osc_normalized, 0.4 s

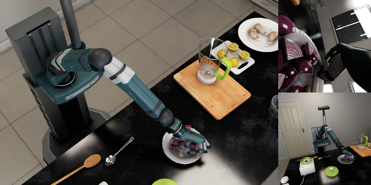R 796 206 945, 51 -19 -84, 70 65 28, 13, tips 18 27 107, 17 67 107, 6 43 74. Camera 1114 -378 2320, -44 36 -82, 66 75 -3

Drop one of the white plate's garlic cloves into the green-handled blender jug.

[0.000, 0.001, -0.081, 0.000, 0.000, 0.000, 0.73, 0.000, 0.000, 0.000, 0.000, 0.000, 0.000, 0.000, 0.000, 0.000]
